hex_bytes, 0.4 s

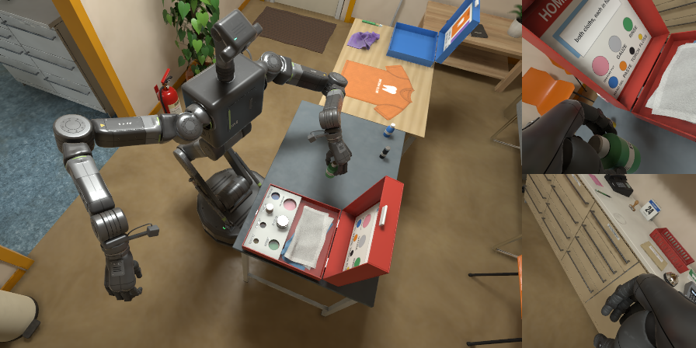R -330 887 167, 1 100 0, 12 0 -99, 24, tips 15 27 124, 21 67 125, 4 66 125, -12 67 122, -28 69 109. L 335 999 648, 0 100 0, -57 0 82, 36, tips 15 -20 124, 24 -71 125, 7 -71 125, -10 -42 56, -22 -42 51. Base. Camera 1949, 3 85 52, 100 -3 0

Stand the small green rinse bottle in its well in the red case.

7FF805803800800800BF9800800800800800800800800800800800800800800800C8368F7C67F87FB96EC74800800800800800800800800800800800800800800800800800800
